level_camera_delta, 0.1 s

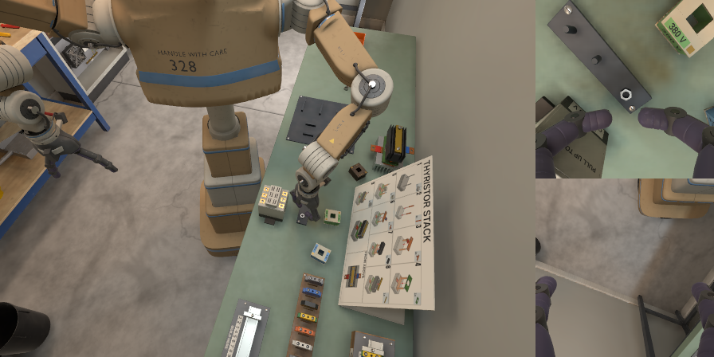R -492 628 404, 0 100 0, 99 0 12, 126, tips 0 -74 146, 0 74 147. L 115 869 398, 0 100 1, 60 0 -80, 22, tips 0 20 130, 0 -19 131. Base. Camera 918, 0 86 52, 100 1 0

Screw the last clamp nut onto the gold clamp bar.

R500500500 L500504499t500500500i500499500 B500500500
